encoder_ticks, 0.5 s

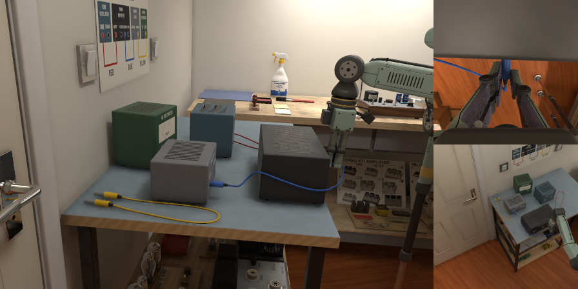R joints -68 108 78 105 -110 -94 -21, 690 93 53, 4 -2 -100, -32 -95 0, 13. Torso joints 609. Base. Camera 1240 902 386, -25 -92 -31, -97 25 4
1276,3281,2937,3241,797,981,1804,13,609,0,0,2048

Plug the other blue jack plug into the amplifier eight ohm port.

1310,3281,2952,3207,809,997,1807,0,609,0,0,2048
